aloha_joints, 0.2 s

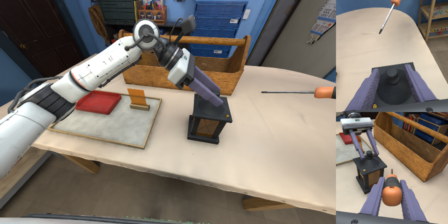R joints 141 113 -95 122 -57 80 -20, 357 -354 279, 64 58 -50, 67 -74 0, 33. L joints 79 18 -62 90 -74 67 -32, 446 -132 194, -11 -81 -58, -99 14 0, 57. Torso joints 397. Base. Camera 150 5 417, 69 4 -72, 6 -100 0
[1.378, 0.318, -1.077, 1.564, -1.289, 1.162, -0.551, 0.44, 2.454, 1.971, -1.652, 2.134, -0.993, 1.399, -0.349, 0.25, 0.397, 0.000, 0.000, 0.000]

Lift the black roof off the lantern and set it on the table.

[1.377, 0.313, -1.080, 1.562, -1.294, 1.157, -0.549, 0.39, 2.454, 1.972, -1.652, 2.134, -0.992, 1.398, -0.349, 0.00, 0.397, 0.000, 0.000, 0.000]
